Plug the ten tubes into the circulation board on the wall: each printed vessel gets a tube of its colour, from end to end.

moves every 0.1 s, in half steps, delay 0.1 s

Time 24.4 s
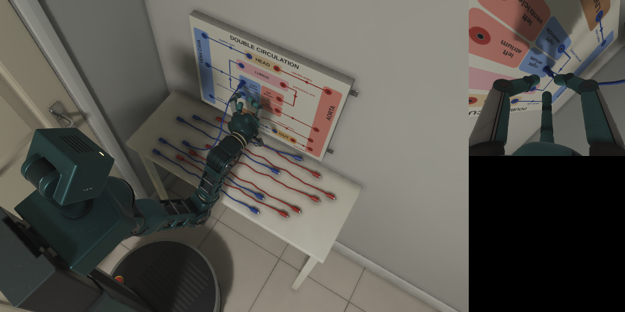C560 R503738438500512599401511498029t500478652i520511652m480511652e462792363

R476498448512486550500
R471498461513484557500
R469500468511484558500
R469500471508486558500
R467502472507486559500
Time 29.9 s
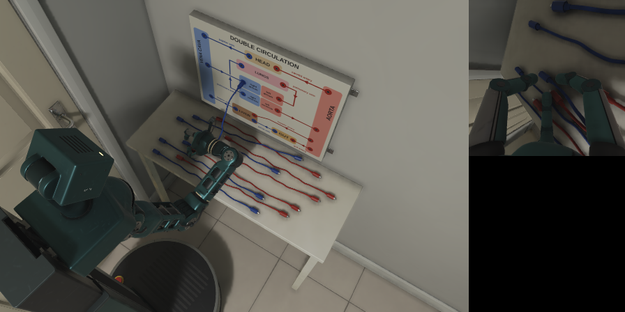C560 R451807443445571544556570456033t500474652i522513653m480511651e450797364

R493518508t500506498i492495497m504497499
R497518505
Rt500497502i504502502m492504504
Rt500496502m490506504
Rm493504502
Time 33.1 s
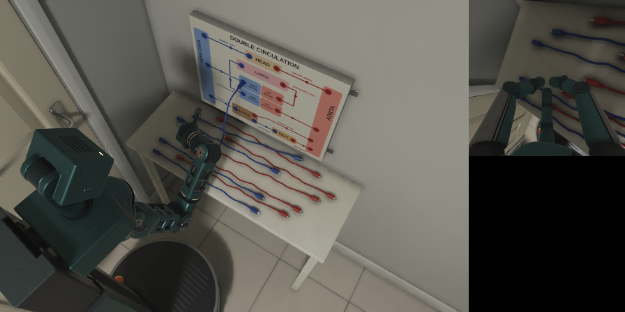C560 R449792443475580555564556448008t500489653i510506653m489506652e444800363

Rt500505500m504498500
Rt500505500i495497500m504497500
Rm505497500
R495498497500496500500t500495499i503502499m497502499
R482494491500492500500t500489499i509505499m492505499
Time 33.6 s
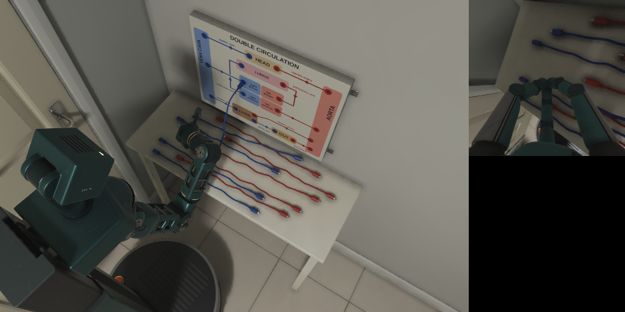C560 R449792443475580555564556448000t500492654i507504654m492504654e444800363

R472492484500486503500t500486499i513508499m487507499
R468496477498480507500t500483500i515509500m485509500
R480506472497478513500
R502524470495482522500
R521538475493486526500
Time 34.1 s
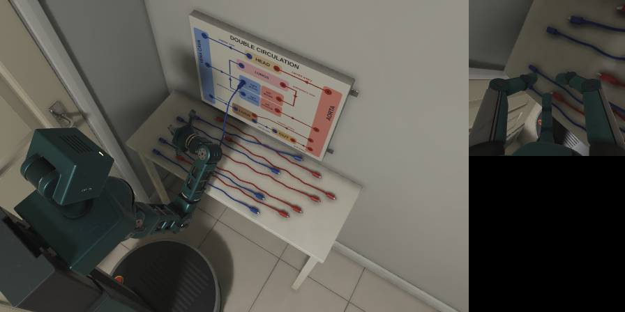C560 R443792438462578549568560457039t500472653i524514653m476514652e444800362

R537546483493492529500
R545546495495498525500
R543540512495500517500
R533530525496500508500
R522520531498500501500
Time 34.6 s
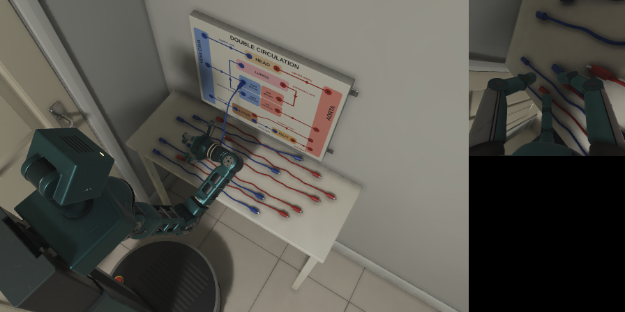C560 R452803436443570543555571457042t500471653i525514653m475515652e449799360

R513510526
hold
R501500502
R500500500
hold
R500500500t500506500i495497500m504498500
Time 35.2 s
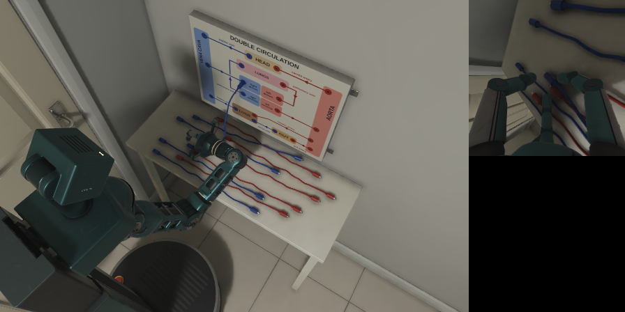C560 R454805440443570543556571457042t500471653i525514653m475515652e452797364

R503502497t500511500i491495500m509495500
R506502495500500497500t500503499i496498499m503498499
R506502492t500506498i492495497m508496498
R505502493t500503500i497498500m503498500
R502506496
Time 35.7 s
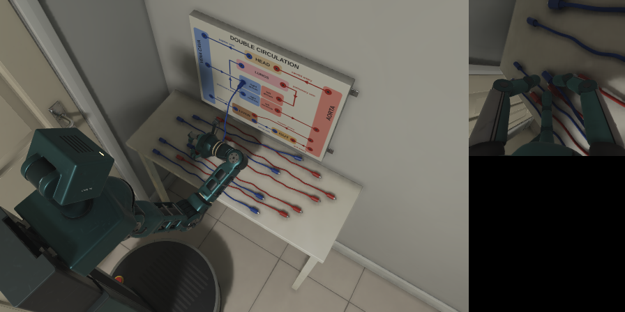C560 R456806439444571543556571457023t500480652i517510651m482510651e452797363

R498508501t500499500i500500501
R495510504500502500500t500504498i494497497m506497498
R491512505t500501500i499499500m501500500
R489514506t500504499i496498498m503498498
R491516508t500504499i496498498m502499499
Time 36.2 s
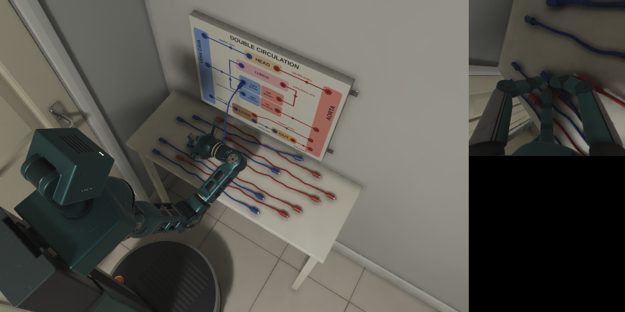C560 R455808439445571544556571457014t500483652i513508651m489507650e451797362

R492518506t500499501i502501501m494503504
R494520505i504502502m492505505
R494522505m489507506
R495524504t500504500i497499501m492504507
R495526504
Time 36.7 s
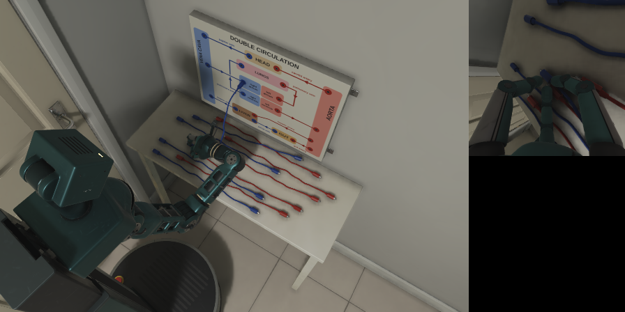C560 R454809440445570544556571457008t500484652i515508652m497502644e450798362

Rt500505500i496498500m491505508
R494522502t500505500i499500499m490506509
Rt500505500m490506510
Rt500506499m491505509
Rt500508499m491505509
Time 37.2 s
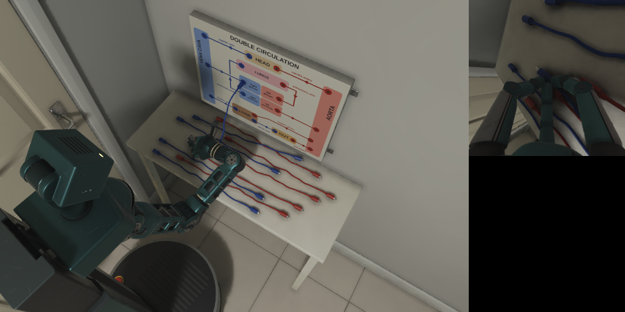C560 R454810441445571545556571457005t500487654i514508652m502499644e450798362

Rt500509498m492504508
R494518499t500510498m493504508
Rt500512497m493504507
Rt500507496m494503506
Rt500507496m495503506
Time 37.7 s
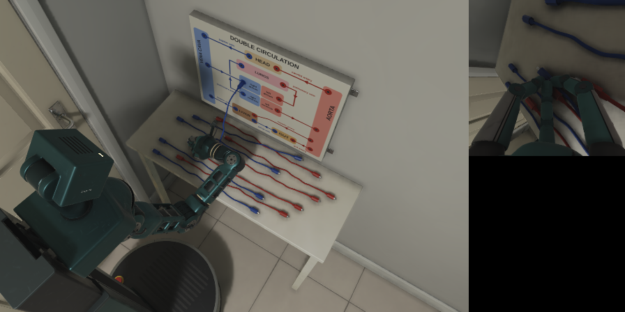C560 R454810441445570545556571457006t500487657i514508652m505497647e450798362

Rt500513494i497498498m494503504
Rt500516494i493496497m497502502
hold
hold
hold
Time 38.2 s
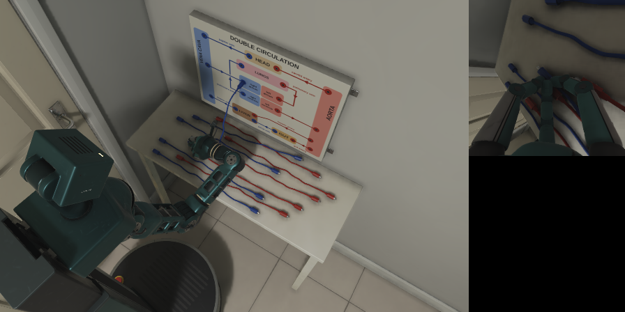C560 R454810441445570545556571458006t500488656i514508652m505497646e450798362

R500502503500500500500
hold
hold
hold
hold
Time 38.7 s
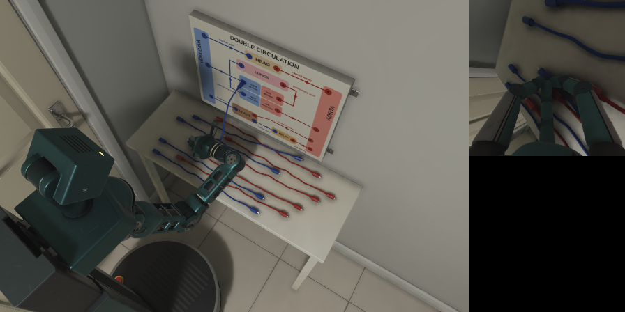C560 R454810441445570545556571458004t500488656i513507652m504497647e450798362

R500500500
hold
hold
Rt500516493
hold
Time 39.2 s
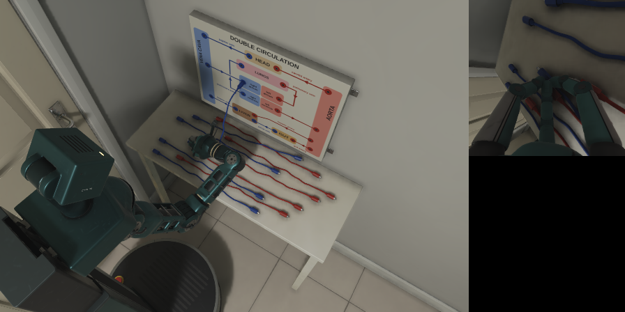C560 R454810441445570545556571458004t500488657i512507652m504498647e450798362

R497508500t500511494i497498498m494503503
R494516499497500500500t500499496i502501499m485508504
R493516498496500501500t500489498i506503501m478513506
Rt500490497i507504501m475514507
Ri507504501m472516509
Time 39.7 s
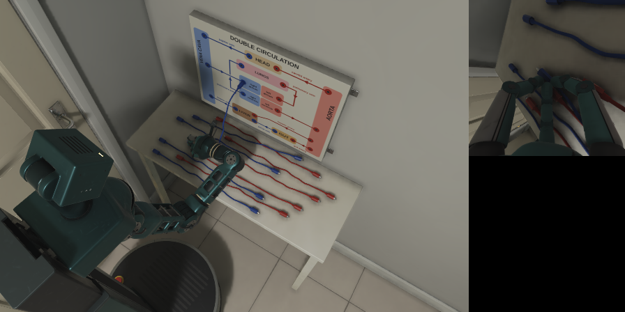C560 R453810441445571545556571457008t500482654i515509651m501499644e450798362

Ri505503501m470517511
Ri504502501m468518512
Rm466519513
Rm463521513
R499520496i499500500m461523513
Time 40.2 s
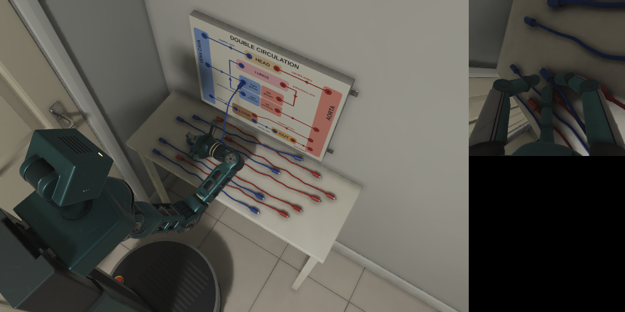C560 R453810442445570545556571457019t500477652i521512653m495503644e450798363

R499518496i498499500m458524513
R499516496m455526512
R499512493m453527512
R500508490m452528510
R508504488m455526508
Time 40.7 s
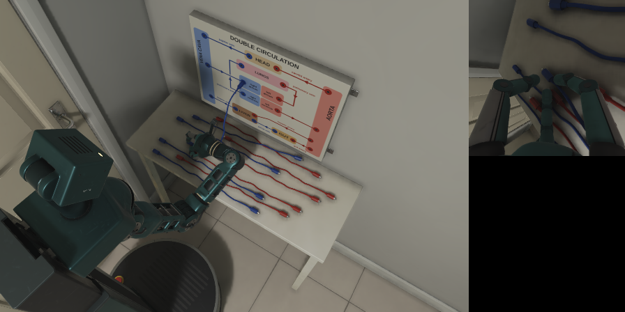C560 R453807441444570545556571457025t500477652i520511653m485509650e450797363

R517504489497498500500t500498500i502501500m459524504
R520496489t500492500i507504500m485509499
R522492480t500489500i510506500m488507497
R520492481m494503497
R516492487m504498498
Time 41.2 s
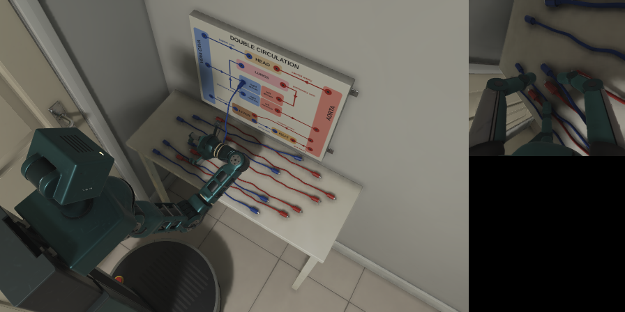C560 R458805437444571543556571457064t500467652i528516653m452528654e453797362

R509498492500500500500m515491499
R503500497m516491499
Rm512493499
hold
R500500500m503498500
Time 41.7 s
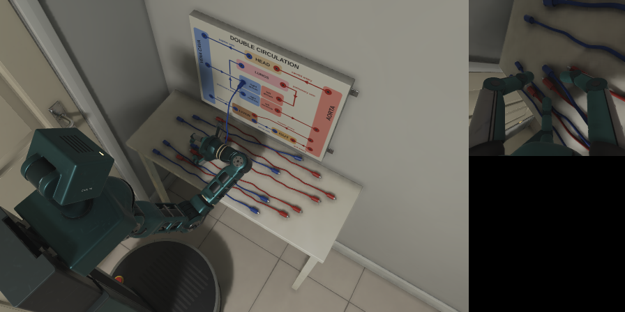C560 R459805436444571543556571457053t500466652i530517653m468518653e454797362

hold
hold
R498502504500502500500t500504500i496497500m504498500
R498504510500506500500t500510500i491495500m508495500
R497506513500510500500t500512500i489494500m511494500
R496506514500512500500t500511500i490494500m511494500
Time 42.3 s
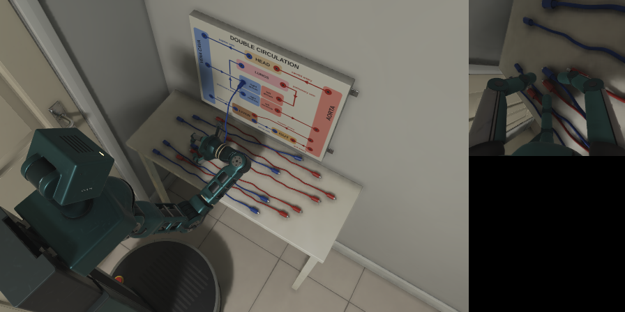C560 R459806437445571545555571455039t500473652i524514653m475514653e453797362

R494506515500512500500t500503499i495497498m505497498
R495506517500510500500t500501500i498499500m502499500
R496506514500510500500t500501500i498499500m502499500
R496506511500508500500t500505499i494497498m506497498
R496506508500504500500t500506498i493496497m506497498
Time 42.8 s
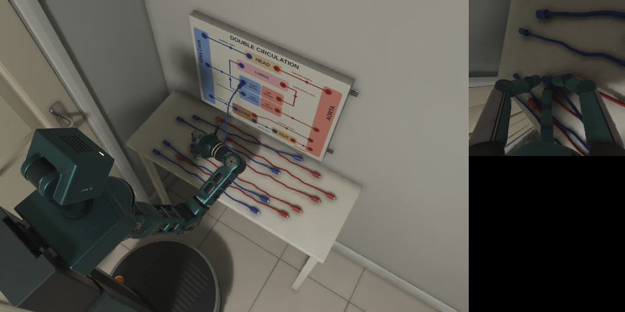C560 R458807441450571550550571450022t500480652i517510652m484509652e450798361

R498508507i494497497m505497498
R497508503t500503499
R497506500t500497502i505503503m496502503
R496504495m494503503
R495504491m494504503
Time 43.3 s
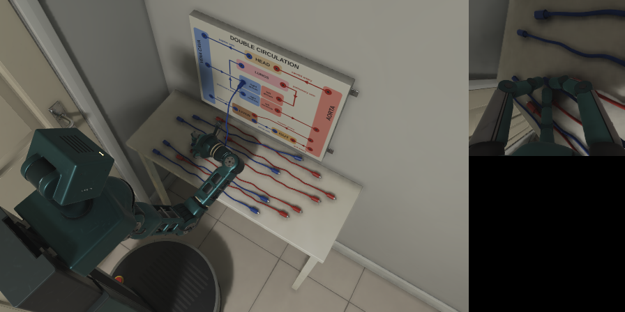C560 R457808442450571550549571449013t500484652i513507651m488507651e449799360

R494506489i504502501m494504502
R494508489m493504503
R495512494i502501501m492505503
R499518498m491505504
R501522502m490506504
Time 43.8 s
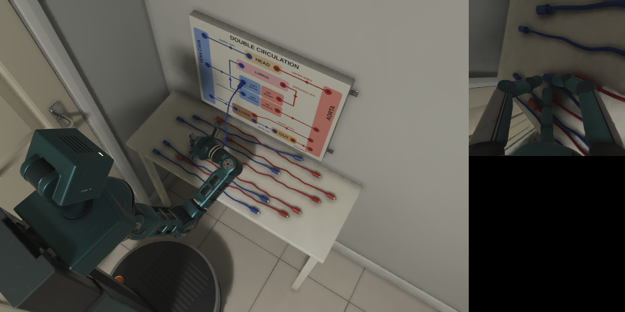C560 R456808440450570551549571450017t500482653i517510653m489506650e448800359

R503526503t500503500i498499500m494503504
R503528503t500502499i498499499m495503503
R501528502t500505498i494497497m498501502
Rt500504498i493496497m497502502
Rt500504498m497502502
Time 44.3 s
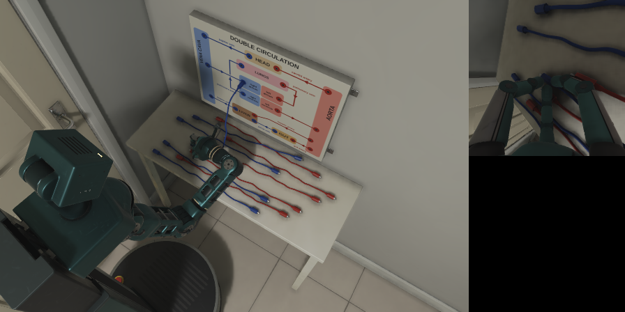C560 R456809441451570551549571450007t500487651i515509653m496502647e448800359

Rt500502499
Ri492495496
hold
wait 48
R500518503t500501500
R500510503t500497500i496498497m492505504
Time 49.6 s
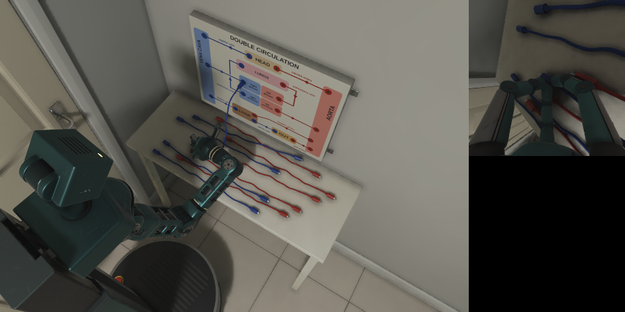C560 R456810441451570551549571450006t500488650i515509653m497502646e448800359

R500504500t500490501i504503499m484509506
R500496500t500484502i513507502m478512507
R500494500t500487502i513508502m478513506
R500496500m480512505
R500498500m482510503
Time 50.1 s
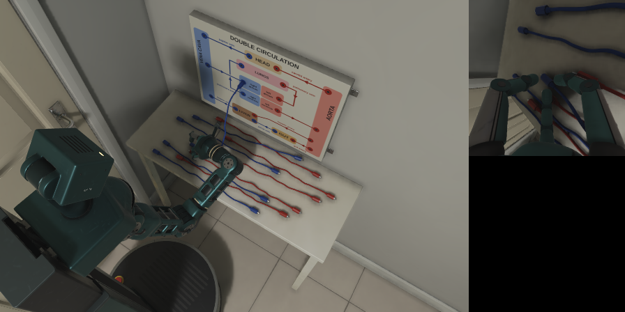C560 R456808441450571550549571449030t500473652i522513652m485509650e448800359

R500496500499500498500m484509503
R497496503495500494500m486508503
R492496506491498489500
R489496509489496486500
R487496513485496484500m496502501
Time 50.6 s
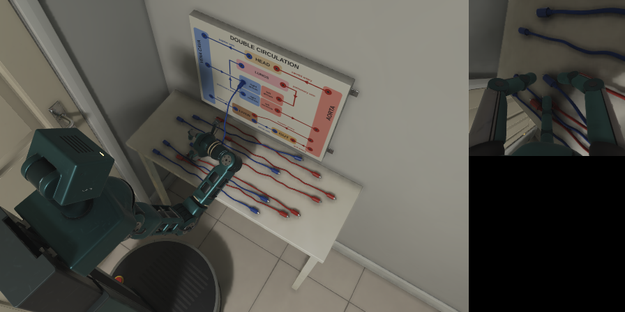C560 R456806442453574548552567447046t500471653i526515652m469518653e448799361

R487492516483496483500m499500501
R489492514482494481500m506496499
R487492513482494481500m508495499
R487492513483496483500m507496499
R489492512486496486500
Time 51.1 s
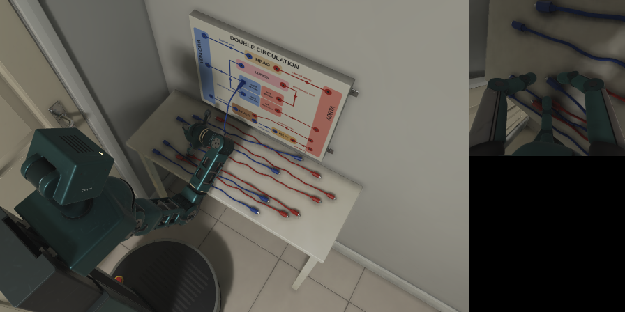C560 R453805445464587533564548440045t500471653i526515652m470517653e449795369

R492494509490496488500
R497498505494498492500
hold
hold
hold
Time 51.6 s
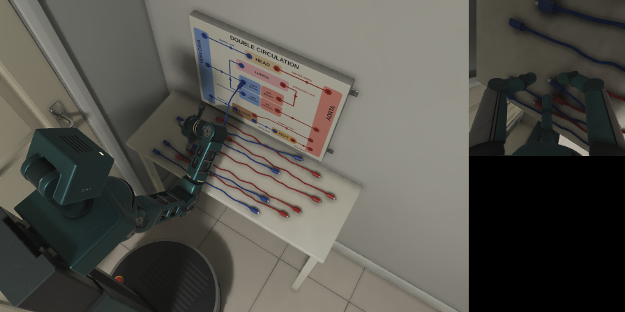C560 R451804446472593525569537438043t500471653i526515652m474515653e449792375

hold
hold
R499506498500506500500t500504500i497499500m504498500
R500510497500510500500t500506500i496498500m505497500
R499512496500512500500i496498500m505497500
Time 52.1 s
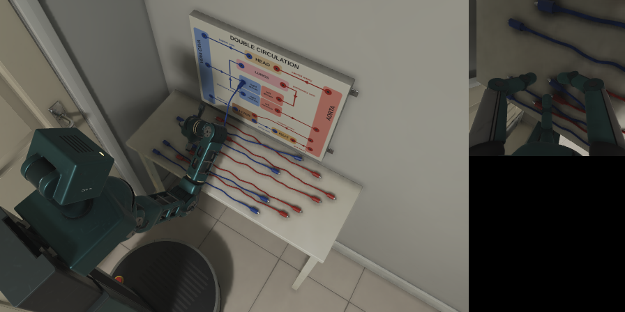C560 R451804446472593525568537437041t500472653i525515652m474515653e448793374

R500514497500514500500i498499500m503498499
R499514496500514500500t500505498i494496498m507496497
R500512497500512500500t500500499i498499500m501500500
R499514498500508500500t500499500
R500518500t500501501i500500501m500500501
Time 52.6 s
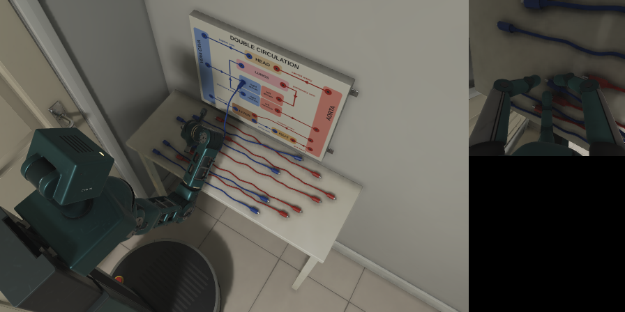C560 R451808445475593528560537430026t500479651i519511651m482510651e445796370

R500516500t500503501i497498501m504498501
R500510500t500504500i496498500m504498500
R500506500t500503499i496497498m504498498
Rt500507497i491495496m508495496
Rt500501500i499500500m499500500
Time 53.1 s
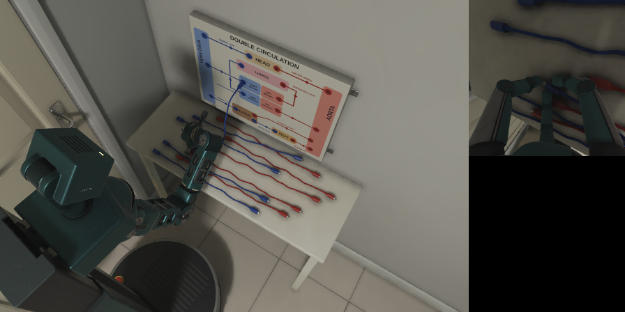C560 R451811445476593528559537429020t500481652i516509652m485509652e444797369

Rt500500501i502501501m497502501
Rt500501502
Rt500499500i499500500m500500501
Rt500503498i494497497m505497498
Rt500506496i489494495m510494495
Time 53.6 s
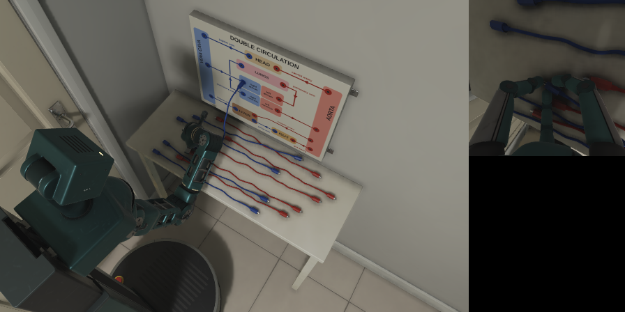C560 R451811445476593528559537429018t500484652i516509652m485509652e444797369

Rt500508496i487493494m512493494
Ri488493494
Rm511494494
hold
R496500508
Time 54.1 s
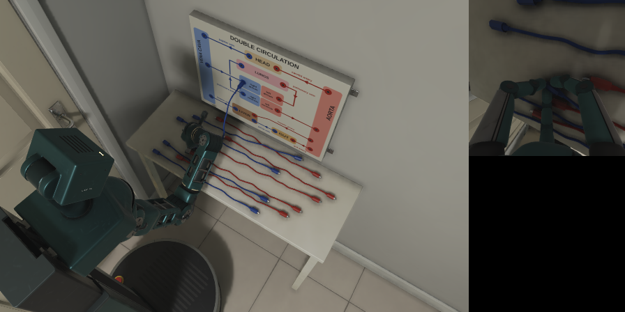C560 R451811445476593528559537429011t500489649i514508651m487508651e444797369

R493498516
R489498522
R489500524
R487500526
R487498526
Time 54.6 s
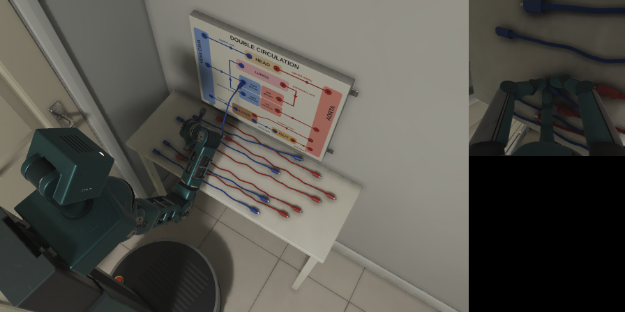C560 R449811450476593528559537429011t500489649i514508651m487508651e444796371

R490498523
R492500519t500502499i491495495m508496495
R493500511t500501500i497498499m503498499
Rt500499500i501500500m499500500
Rt500499500i501501500
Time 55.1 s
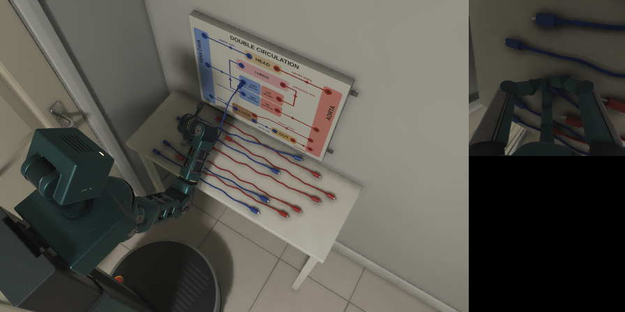C560 R446811455476593528560537429013t500489649i514508652m486508651e443794375

Rt500498500i501501500m499501500
Rt500497500i502501500m498501500
Rt500493501i505503500m495503500
Rt500486502i510506500m490506500
Rt500486503m491505501
